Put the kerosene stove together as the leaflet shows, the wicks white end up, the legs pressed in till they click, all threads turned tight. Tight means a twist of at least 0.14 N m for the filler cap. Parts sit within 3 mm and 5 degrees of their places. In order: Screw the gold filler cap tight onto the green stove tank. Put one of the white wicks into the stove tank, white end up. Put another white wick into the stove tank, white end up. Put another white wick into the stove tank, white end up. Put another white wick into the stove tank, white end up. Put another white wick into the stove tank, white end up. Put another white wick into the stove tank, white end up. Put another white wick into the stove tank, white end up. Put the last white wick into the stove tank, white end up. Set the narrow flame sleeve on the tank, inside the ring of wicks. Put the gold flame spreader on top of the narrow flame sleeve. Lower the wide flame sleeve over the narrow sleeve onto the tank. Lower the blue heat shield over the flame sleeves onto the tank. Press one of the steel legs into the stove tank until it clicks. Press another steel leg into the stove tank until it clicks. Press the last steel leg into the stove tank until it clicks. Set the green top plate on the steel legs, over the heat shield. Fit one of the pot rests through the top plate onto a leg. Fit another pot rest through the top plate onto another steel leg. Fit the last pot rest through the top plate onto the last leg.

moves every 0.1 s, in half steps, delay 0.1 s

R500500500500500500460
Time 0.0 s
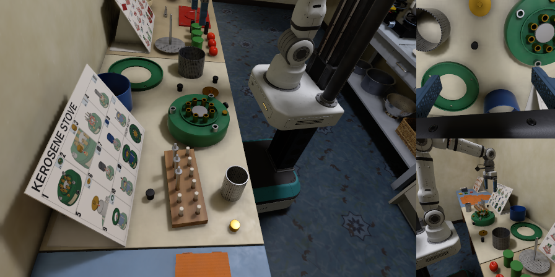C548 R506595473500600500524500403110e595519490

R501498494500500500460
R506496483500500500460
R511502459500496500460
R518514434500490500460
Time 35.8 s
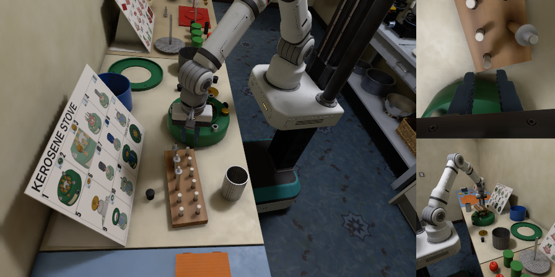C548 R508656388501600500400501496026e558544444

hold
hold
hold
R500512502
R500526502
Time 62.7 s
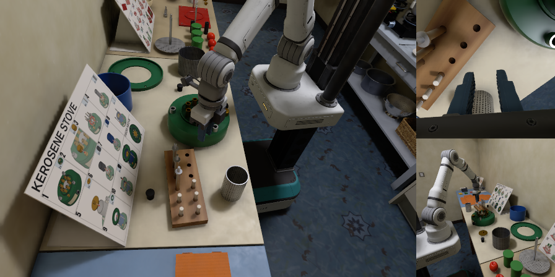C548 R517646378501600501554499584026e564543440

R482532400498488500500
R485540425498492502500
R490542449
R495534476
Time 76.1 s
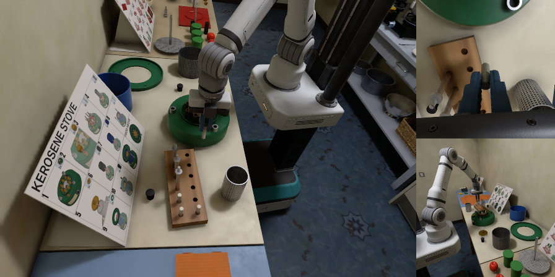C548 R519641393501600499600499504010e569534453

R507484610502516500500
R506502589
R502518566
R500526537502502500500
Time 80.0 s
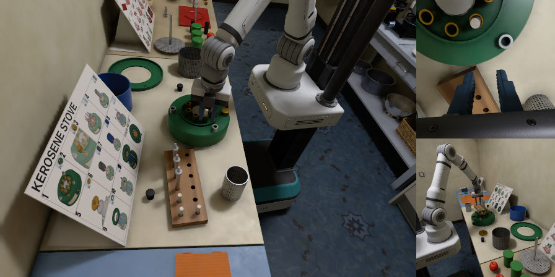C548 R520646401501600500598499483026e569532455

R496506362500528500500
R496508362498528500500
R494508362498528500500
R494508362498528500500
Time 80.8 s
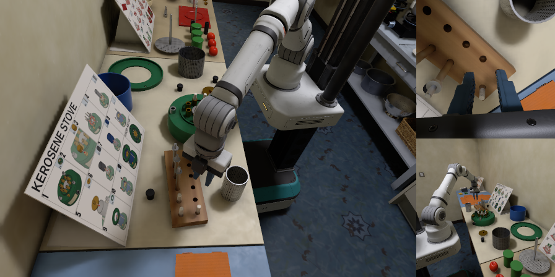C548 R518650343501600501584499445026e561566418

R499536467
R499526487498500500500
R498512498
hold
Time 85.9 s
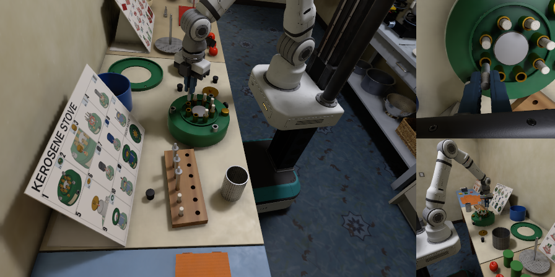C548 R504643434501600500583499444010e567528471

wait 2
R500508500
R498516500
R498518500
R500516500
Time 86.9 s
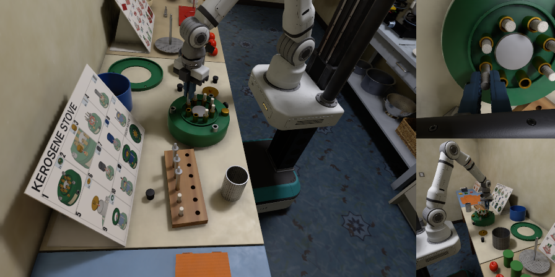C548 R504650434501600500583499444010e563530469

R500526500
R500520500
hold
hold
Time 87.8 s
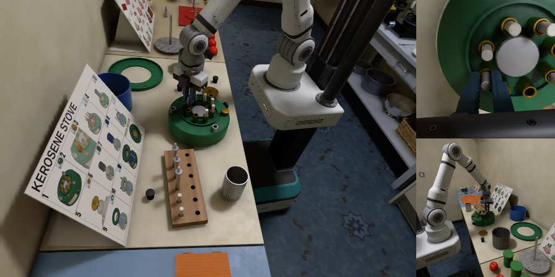C548 R504654434501600500583499444022e561532468

hold
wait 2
R500488500
R500476500
R500468498
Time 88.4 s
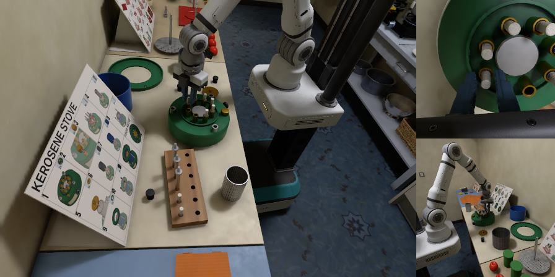C548 R504653434501600500583499444022e561531468

R501468494500500500504
R499470475
R500472453500498500500
R500478420500488500500
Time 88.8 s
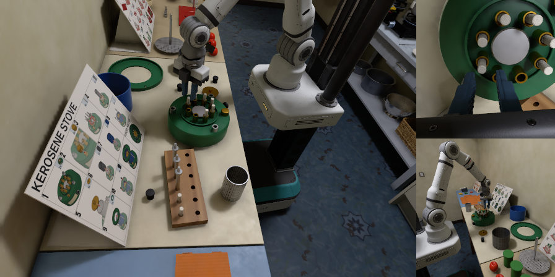C548 R504646429500600499583499444026e565530468

R500480396500478500500
R499482381500474500500
R500484375500472500500
R500486373500472500500
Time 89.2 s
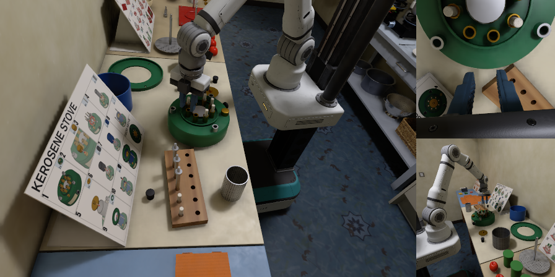C548 R504642409500600500590500457026e564533460

R499486371498472500500
R499486371498472500500
R498486373498472500500
R500486373498472500500
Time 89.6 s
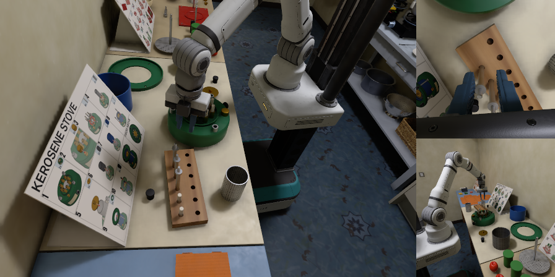C548 R504639379501600500598499478026e560544443

R500488373498472500500
R499504377500472500500
R500526385500474502500
R499554410498482502500
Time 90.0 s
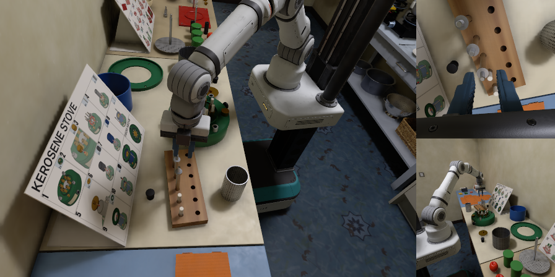C548 R504638357501600501600499496026e557555431

R499570438
R499572467498498500500
R499564485
R501544496
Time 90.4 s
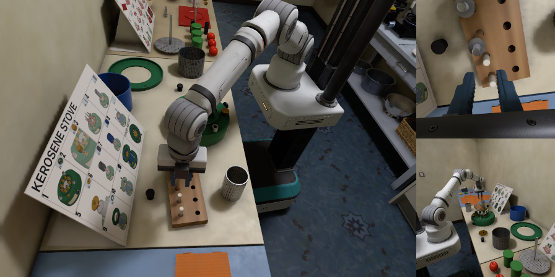C548 R504653345501600500600499502026e553571419

R500528500
hold
hold
hold
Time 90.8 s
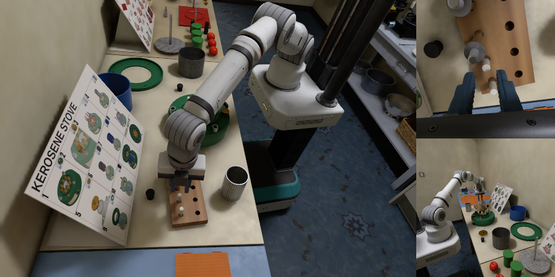C548 R504657345501600500600499502026e553572419

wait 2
R500514500
R502528500
R502544500
R502548500
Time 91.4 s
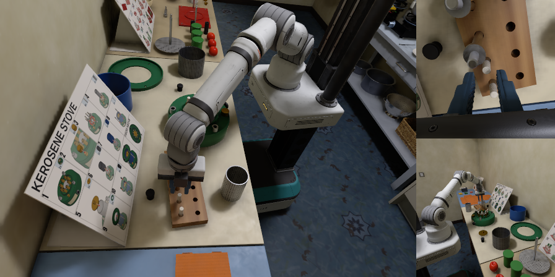C548 R504661345501600500600499502026e553574418

R500542500
R500528500
R500514500
hold
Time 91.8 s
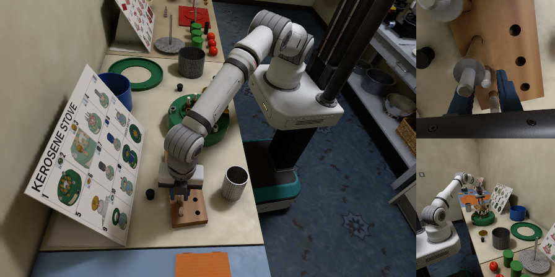C548 R504669344501600500600499502026e552577417

hold
R502498500502500500474
hold
R500500500500500500500
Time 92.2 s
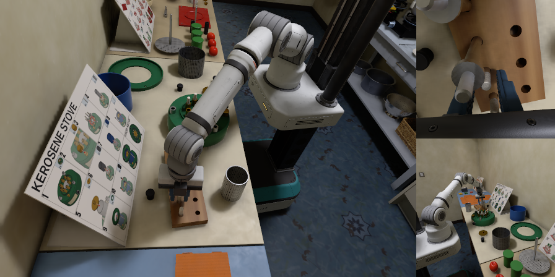C548 R504669345501600500600499502026e552577416

hold
hold
hold
hold
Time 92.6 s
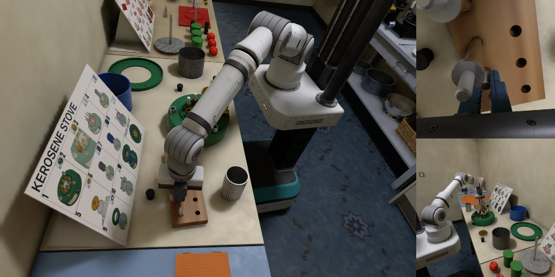C548 R504669345501600500600499502010e552577416

hold
R500488500
R500474500
R500456500
R500444500
R500422498
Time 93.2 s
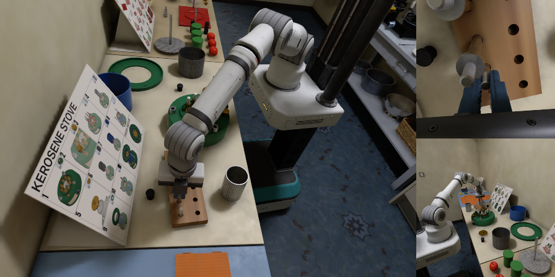C548 R504664345501600500600499502010e552575417

R500402500
R501384504
R501380513
R503392533500506500500
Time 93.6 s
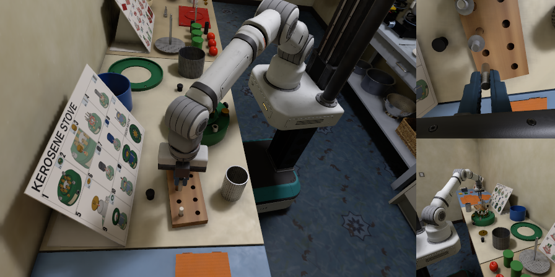C548 R504645345501600500600499502010e555568420

R506412560500514500500
R509444592500526500500
R513474613502538498500
R513500623502544498500
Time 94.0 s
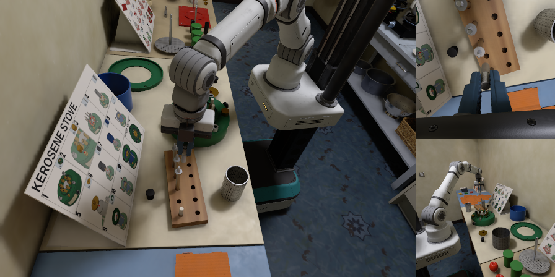C548 R506626359500600499599500488010e560548435

R514512626502546500500
R514518628500546500500
R514518628500546500500
R514520628500546498500
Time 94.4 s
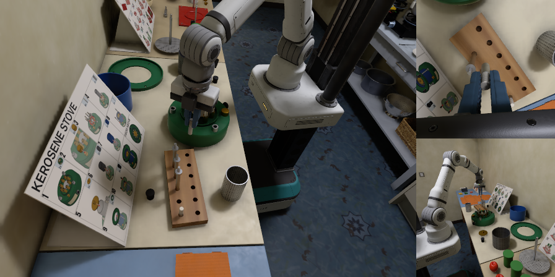C548 R508628382500600499592500461010e565538448

R515520624502544498500
R513526613502540500500
R510532598502534500500
R507540573502520500500
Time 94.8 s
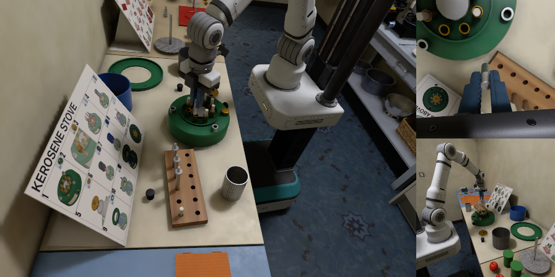C548 R511633408500600499575499434010e570529462

R506540548
R503534525
R502524511500500500500
R500512502
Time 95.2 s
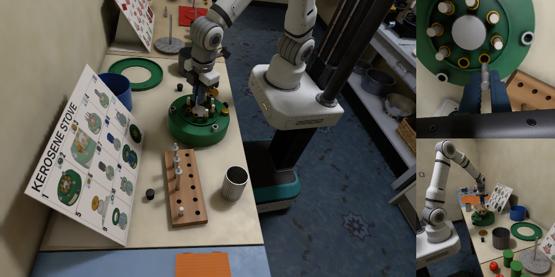C548 R512642419500600500569500427010e570529465

hold
hold
hold
R500508500
R500516500
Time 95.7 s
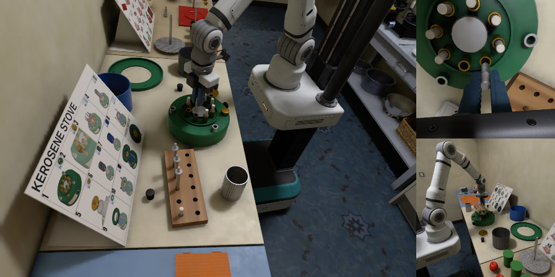C548 R512643419500600500569500427010e569529465

R502518500
R502516500
R500518500
R500520500
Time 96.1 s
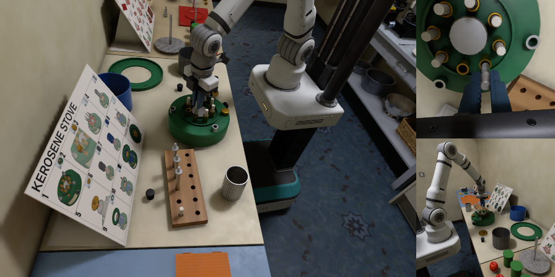C548 R512646419500600500569500427010e568530464

R500526500
R500528500
R500528500
R500522500
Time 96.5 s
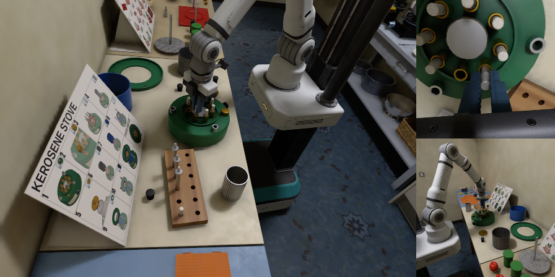C548 R512652419500600500569500427010e565532462

hold
hold
hold
R500500500500500500512
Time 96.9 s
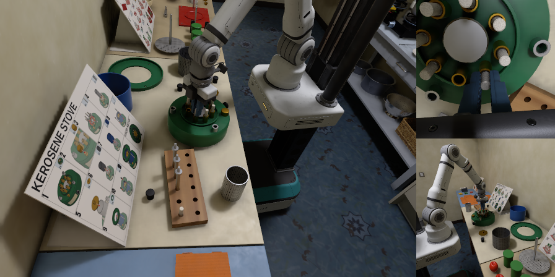C548 R512654419500600500569500427010e564532461

hold
hold
hold
hold
hold
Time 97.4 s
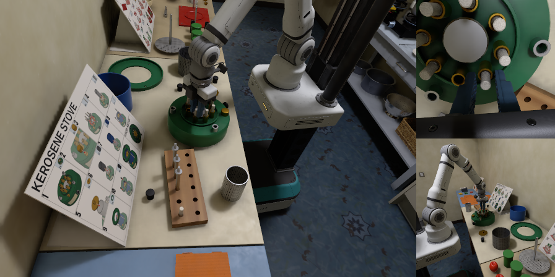C548 R512654419500600500569500427022e564532461

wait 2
R502488500
R500474500
R500464498
R500464492500500500504
R497470467
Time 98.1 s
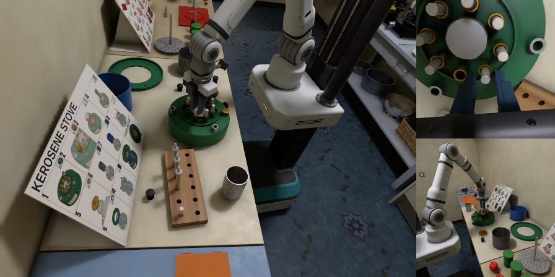C548 R512650419500600500569500427022e566531463

R495474438500496500500
R494478405500490500500
R492480384500486500500
R491482369500484500500
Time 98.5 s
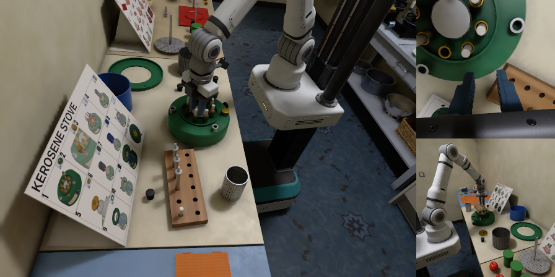C548 R511644407500600500571500430026e566532458

R490484365498482500500
R490484365498482500500
R492484365498482500500
R492484363500482500500
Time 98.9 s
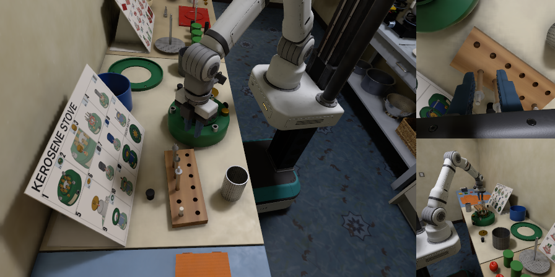C548 R509640380500600500579500439026e562541444

R490486363500482500500
R489496367498482500500
R490514373498482500500
R493544396498488500500
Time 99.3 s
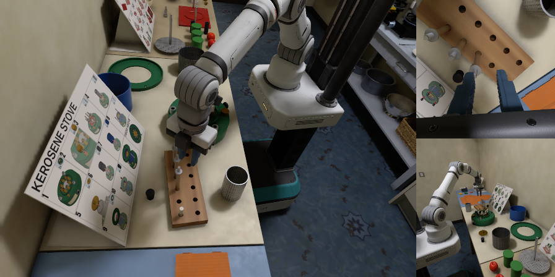C548 R507638349501600500587499451026e557565422

R494572423498494502500
R495578456498498502500
R498570479
R499550494
